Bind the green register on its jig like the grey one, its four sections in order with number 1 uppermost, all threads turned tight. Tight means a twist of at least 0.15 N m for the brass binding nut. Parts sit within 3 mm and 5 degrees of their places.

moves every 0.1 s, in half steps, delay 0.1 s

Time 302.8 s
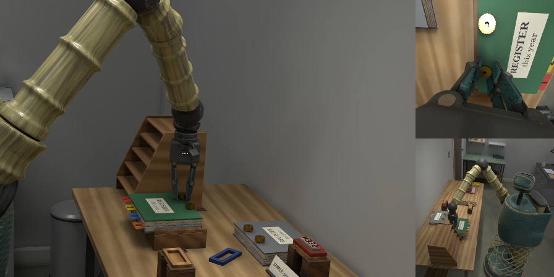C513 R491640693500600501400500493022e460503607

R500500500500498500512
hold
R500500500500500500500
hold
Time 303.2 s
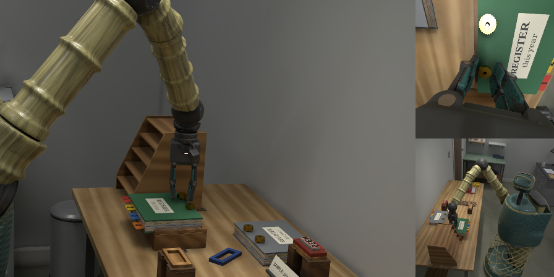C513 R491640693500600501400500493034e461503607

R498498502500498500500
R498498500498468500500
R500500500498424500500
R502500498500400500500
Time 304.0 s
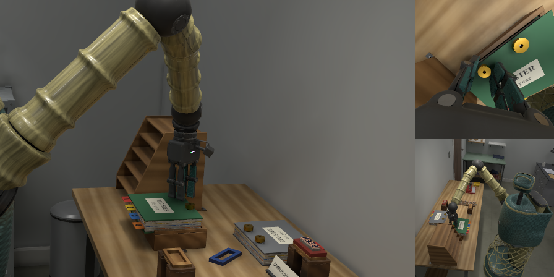C513 R491639693500600500457500410034e480515593

R500500500500392502500e553548466
R500500500502394500500
R498500502502394500500
R500500500500394500500
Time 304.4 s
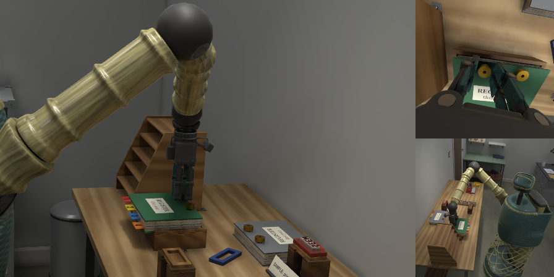C513 R491639693500600500535500406034e490526586

R500500500500394500500
R498500502500394502500
R498502500500394502500
R500502500500392500500
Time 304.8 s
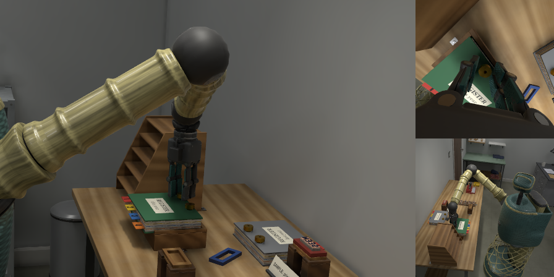C513 R491640693500600500592500460034e499537581

R500500500500392500500
R500498502500394500500
R500500502500392500500
R500500500500392500500
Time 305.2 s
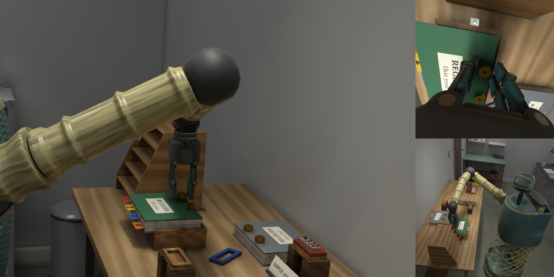C513 R491639693500600500596500528034e503544579

R498500500500392502500
R498500502500394502500
R500500502500394500500
R500500500500394500500
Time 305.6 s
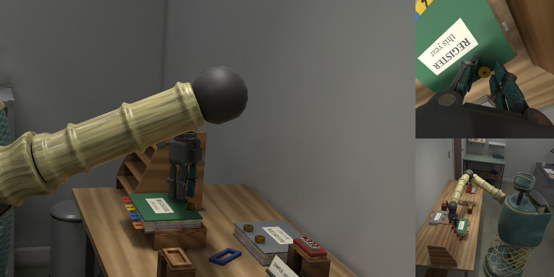C513 R491639693500600500538500592034e508554577

R498500500500392500500
R500500502500394500500
R500502502500392500500
R500500500500394500500
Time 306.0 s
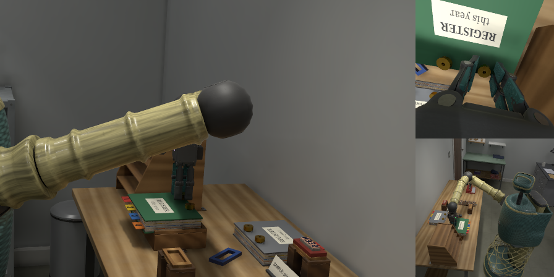C513 R491640693500600500469500595034e510559577

R498500500500394500500
R498500500500424500500
R498500502500466500500
hold
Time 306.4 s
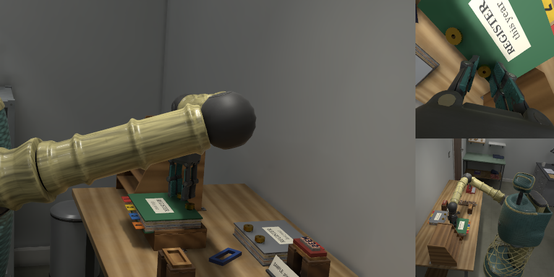C513 R491640693500600500419500558034e512565576

R500500500500500500466
R500500500
hold
hold
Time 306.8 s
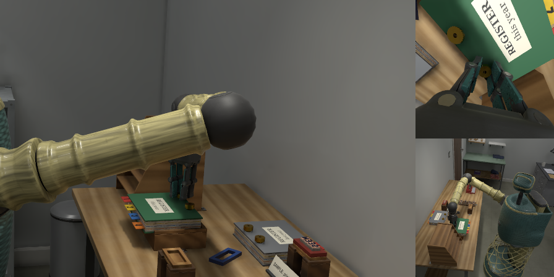C513 R491640693500600500418500558023e512565576

R500500500500502500500
R500500500500532500500
R500500500500576500500
R500500500500602500500
R500500500498608500500
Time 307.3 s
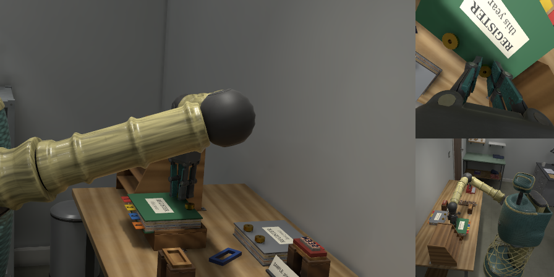C513 R491640693500600500436500577022e512562576

R500500500498606500500
R500500500500606500500
R500500500500608498500e487472504
R500500500498608498500
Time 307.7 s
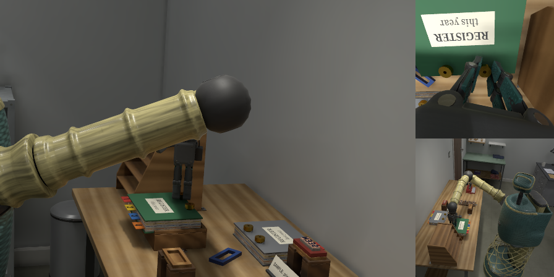C513 R491640693499600500521500598022e508554577

R500500500500608500500
R500500500500608500500
R500500500498608500500
R500500500498608500500
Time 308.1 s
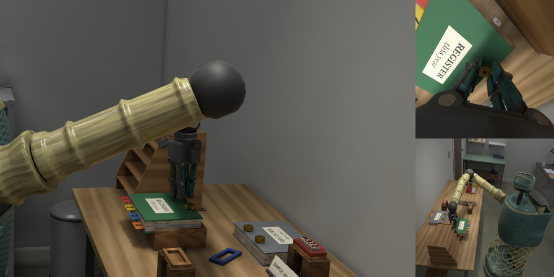C513 R491640693500600501579500561022e506549578

R500500500500608500500
R500500500500608500500
R500500500498606500500
R500500500498608500500
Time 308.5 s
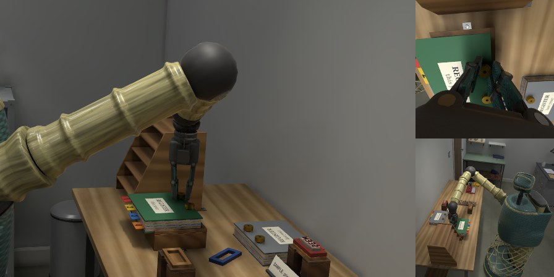C513 R491640693500600501597501475022e499538581

R500500500498608500500
R500500500498608498500
R500500500498608498500
R500500500498606500500
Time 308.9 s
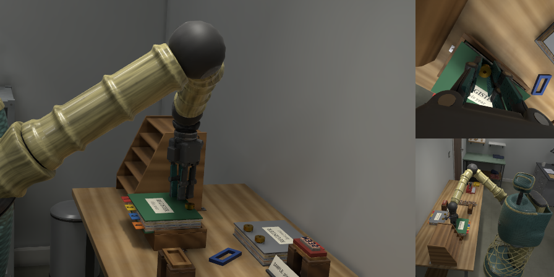C513 R491640693500600500549500413022e492528585

R500500500498606498500
R500500500498608498500
R500500498498608498500
R500502498498608498500
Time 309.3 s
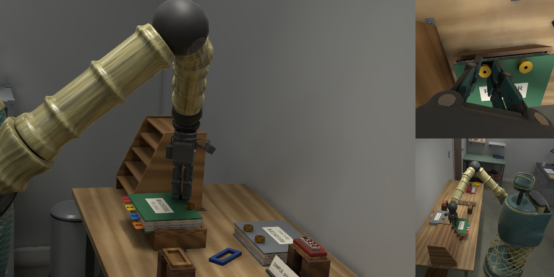C513 R491640693500600501482500402022e484520590

R500502498498606500500
R500502498498606500500
R500502498498606500500
R500502500498606500500
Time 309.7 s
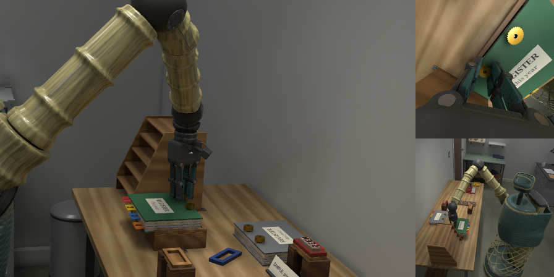C513 R491640693500600501417500445022e472510598

R500500500496576499500
R500500498496532499500
hold
R500500498500500500500
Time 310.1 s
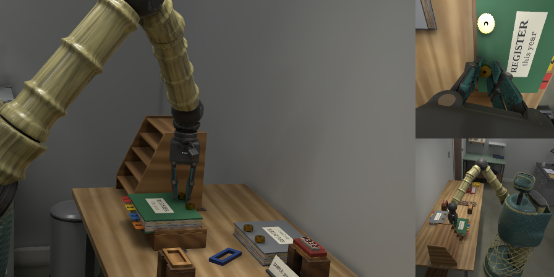C513 R491640693500600500400500496022e462504606

hold
R500500500500500500500
hold
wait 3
R500500500500500500512
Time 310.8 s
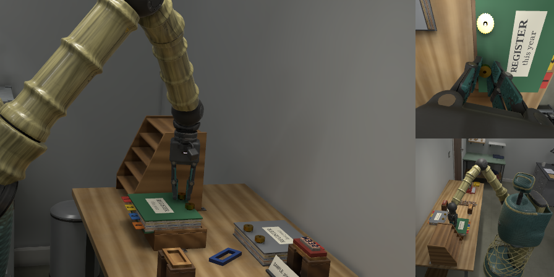C513 R491640693500600500400500496022e462504606

hold
hold
hold
R498500500500474500500
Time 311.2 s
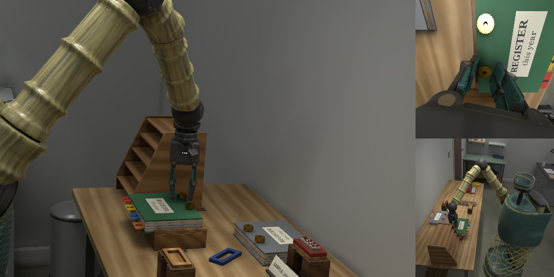C513 R491640693500600500400500496035e462504606

R498500500500432500500
R500500498500402500500
R502500498500394500500
R500500500500394500500
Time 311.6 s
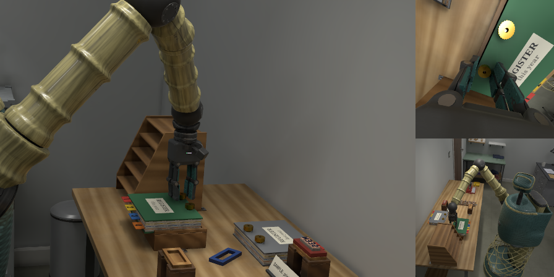C513 R491640693500600500421500438034e474511597

R498500502500392500500
R500502500500392502500
R500500500500392502500
R500500500500392500500
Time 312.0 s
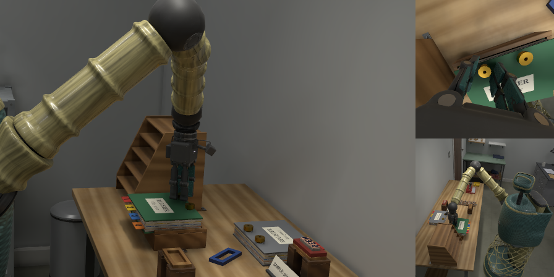C513 R491640693500600500490500400034e487522589

R498500500500392500500
R498500500500392502500e539546477
R500500502500392502500
R500500502502392500500
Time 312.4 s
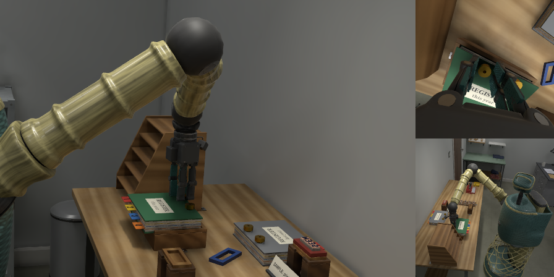C513 R491640693500600500565500424034e495532584

R500500500502392500500
R500500500500392500500
R500500502500392500500
R498500502500392500500
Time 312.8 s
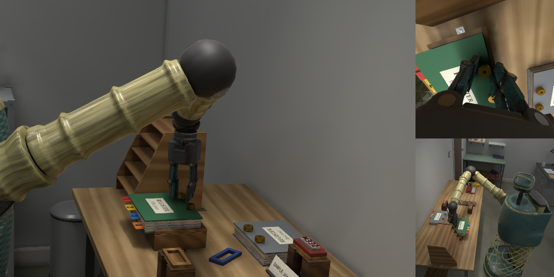C513 R491640693500600501600500494034e502542580

R500500500500390502500
R500502500500392502500
R500502502500392500500
R498500500500392500500
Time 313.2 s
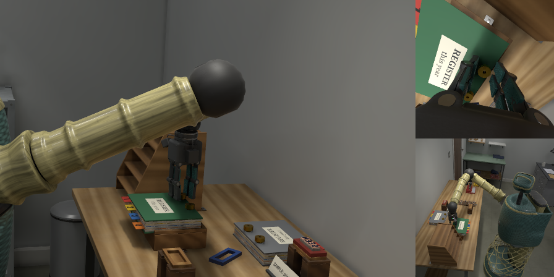C513 R491640693500600500579500561034e506549578

R498498500500392500500
R500500500500394500500
R500502502500394500500
R500500502500392500500
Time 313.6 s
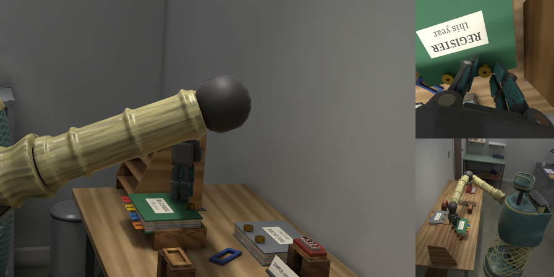C513 R491640693500600500502500600034e510558577

R498500500500392500500
R498498500500394500500
R498500502500396500500
R500500502500414500500
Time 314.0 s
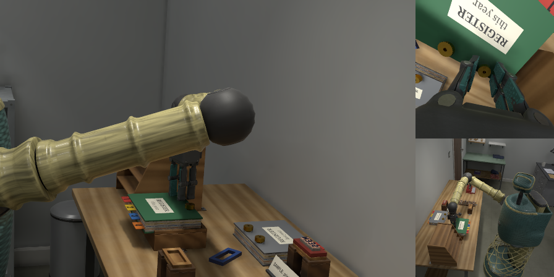C513 R491640693500600500437500578034e512563576

R500500500500456500500
hold
R498500500500498500500
R500500502500500500466
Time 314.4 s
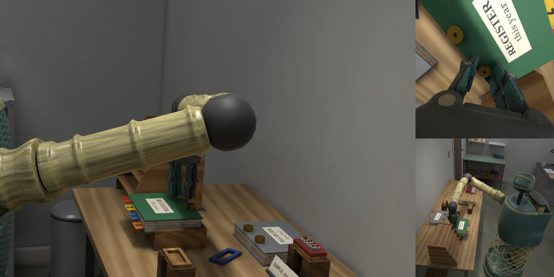C513 R491640693500600500417500556034e513565576

hold
hold
hold
R498500500500520500500
